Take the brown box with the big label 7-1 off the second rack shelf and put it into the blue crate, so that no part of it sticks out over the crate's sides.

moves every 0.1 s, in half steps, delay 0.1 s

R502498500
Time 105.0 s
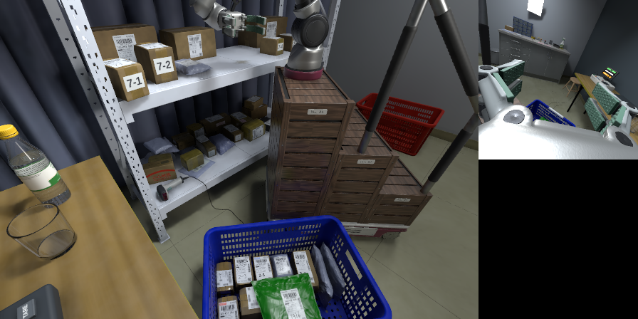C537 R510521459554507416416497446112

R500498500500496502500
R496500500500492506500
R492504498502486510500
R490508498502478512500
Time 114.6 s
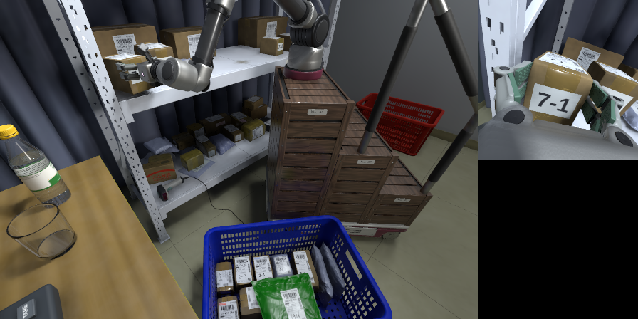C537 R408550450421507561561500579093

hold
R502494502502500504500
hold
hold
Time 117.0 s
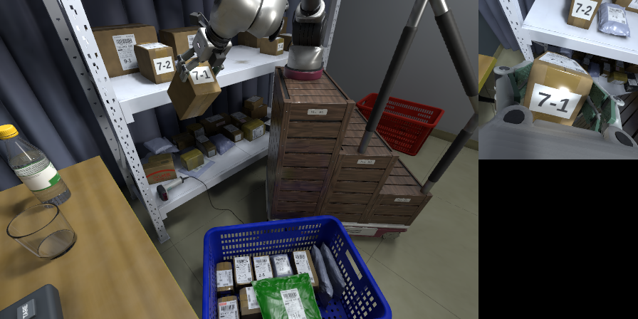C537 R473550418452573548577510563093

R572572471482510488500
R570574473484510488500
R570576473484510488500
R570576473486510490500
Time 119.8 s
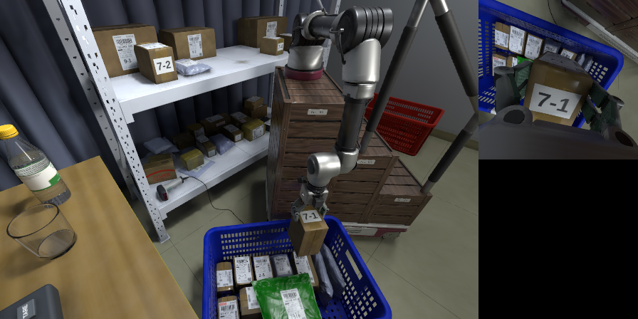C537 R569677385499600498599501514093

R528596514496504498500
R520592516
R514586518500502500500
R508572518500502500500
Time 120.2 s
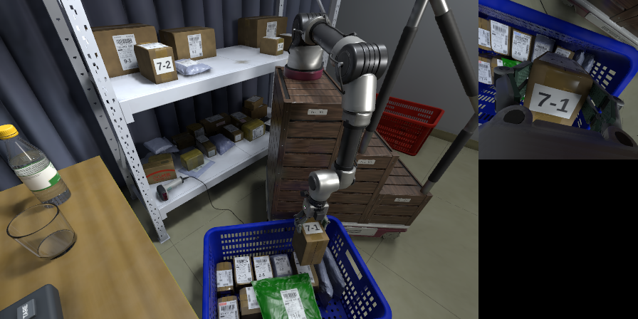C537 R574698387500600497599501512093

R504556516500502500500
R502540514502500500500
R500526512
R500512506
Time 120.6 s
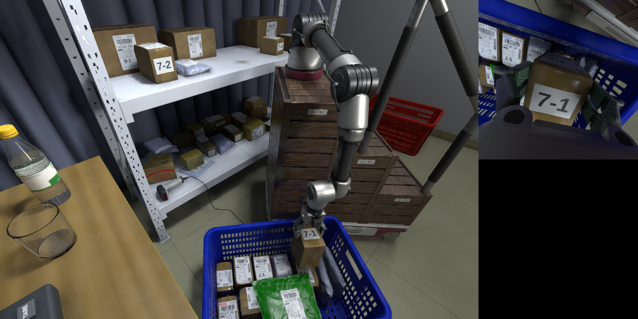C537 R575710390500600499599500511093

hold
hold
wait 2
R502494500498500500500
R500496500
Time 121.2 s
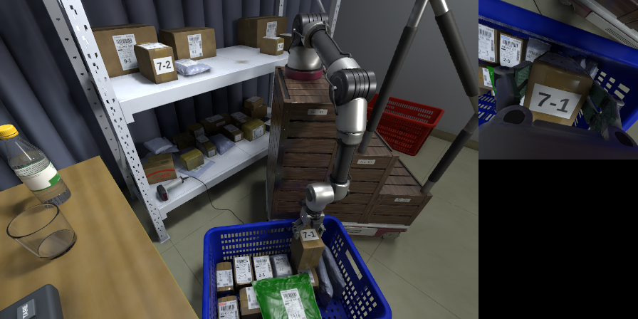C537 R575712391500600498599500511093

hold
R500496500
hold
hold
R500496500498500498500
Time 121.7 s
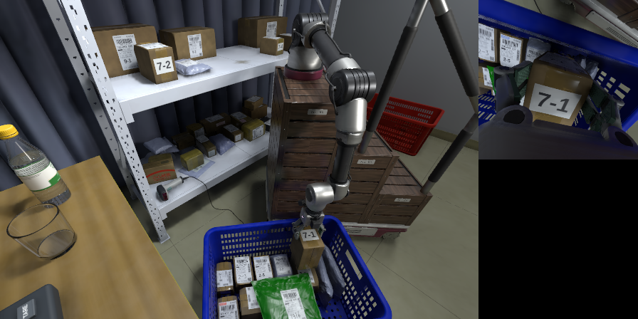C537 R575712391500600498599500511093

R502500502
R504504504
R504506504
R504504502
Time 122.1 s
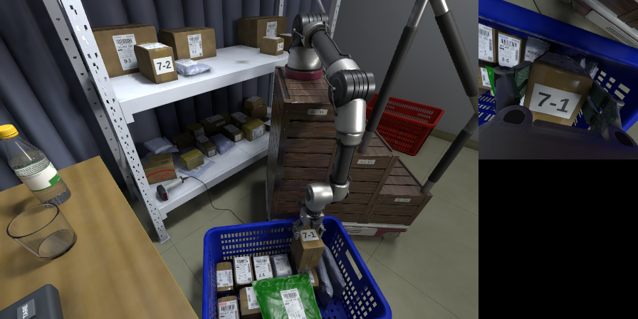C537 R575713391501600498599500511093

R504504502
R504504504
R504506504
R504506502
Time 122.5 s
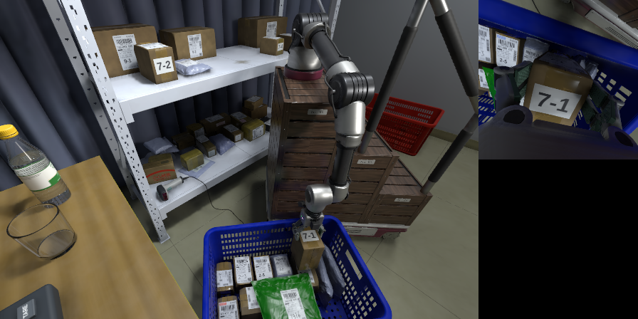C537 R576715392501600498599500511093

R504506502
R502506502
R500506502
R500504500
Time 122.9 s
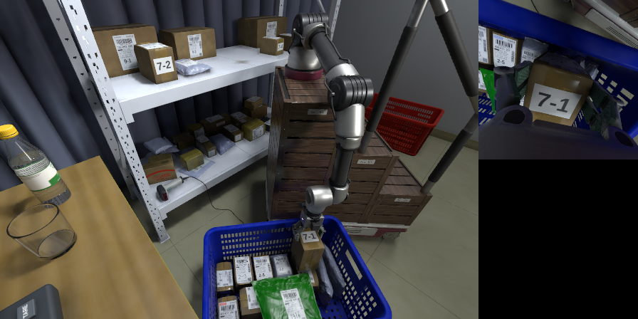C537 R577718392501600498599500511093

R500504500
R500506500
R500508502
R502506500
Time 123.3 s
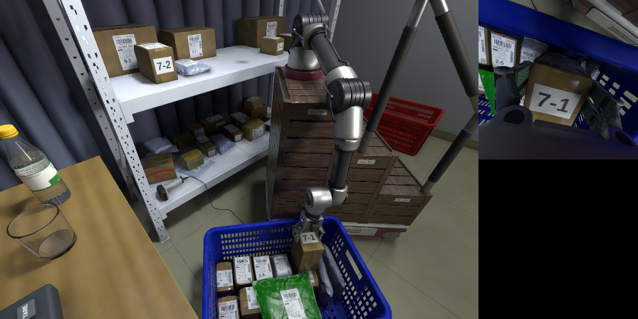C537 R576720392501600498599500511093

R502502500
R500494502
R500494502
hold
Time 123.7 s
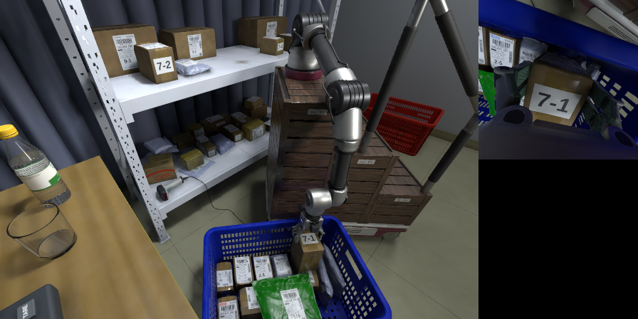C537 R576720392501600498599500511093

hold
hold
hold
R500498500500500500519
hold
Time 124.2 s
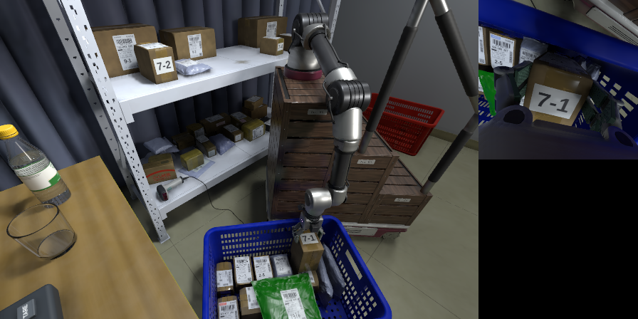C537 R577721392501600498599499512093

hold
hold
hold
hold
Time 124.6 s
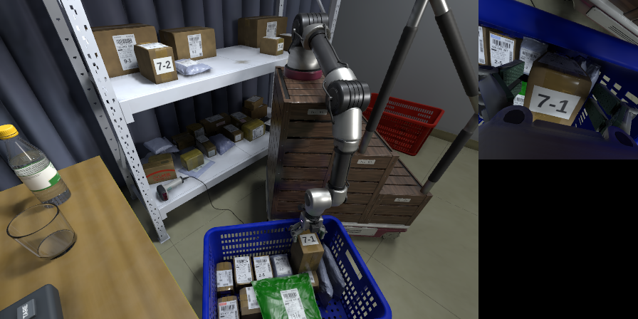C537 R577721392501600498599499511112

R500494500
R500486500
R502474500
R502460500
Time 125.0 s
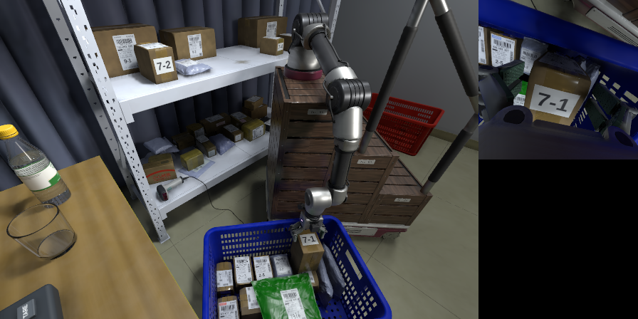C537 R577718392501600498599499511112

R500448500
R500432496
R502422492
R504416488
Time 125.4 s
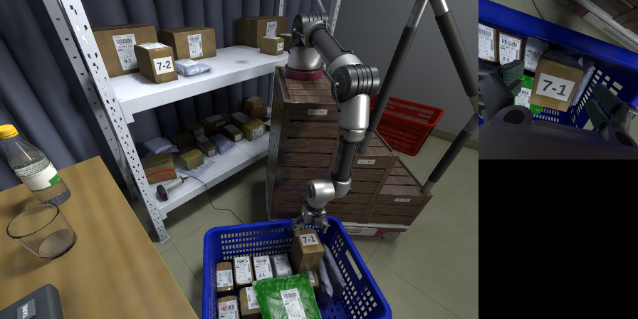C537 R577705391501600497599499511112

R504414484
R502412482
R502418482
R502428482
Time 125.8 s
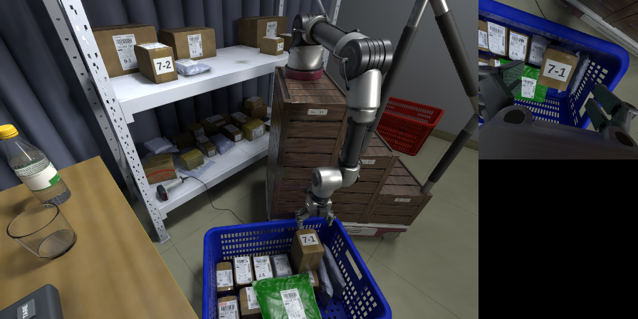C537 R577687387501600497599499511112

R502438484
R502454488
R502470492
R502484496
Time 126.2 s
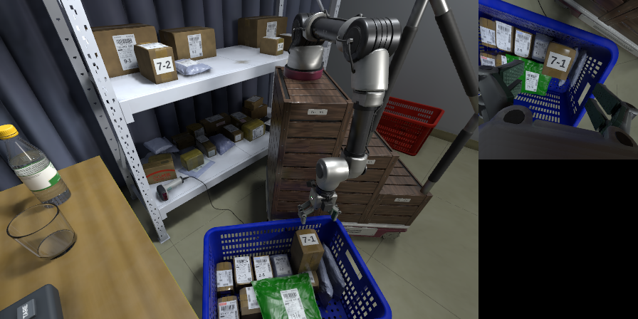C537 R577677385501600498599499511112

hold
hold
hold
hold
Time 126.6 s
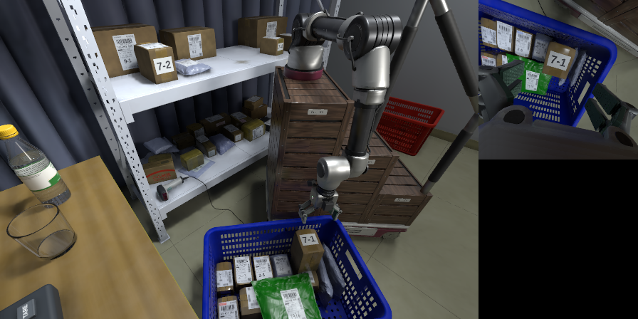C537 R578676384501600498599499511112

hold
hold
hold
hold
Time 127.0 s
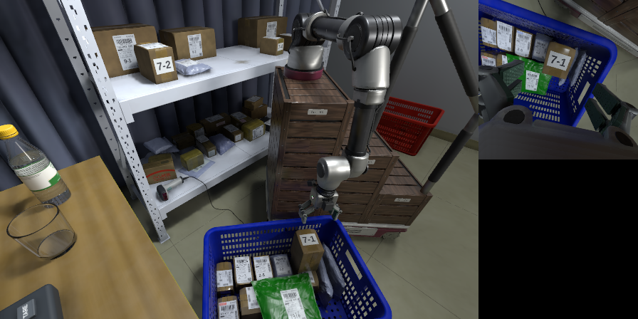C537 R578676384501600498599499511112

hold
hold
hold
hold
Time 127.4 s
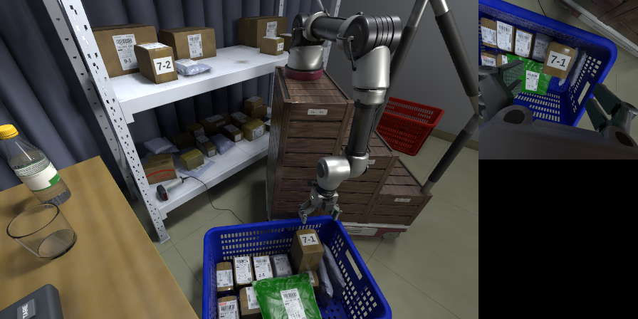C537 R578676384501600498599499511112

done
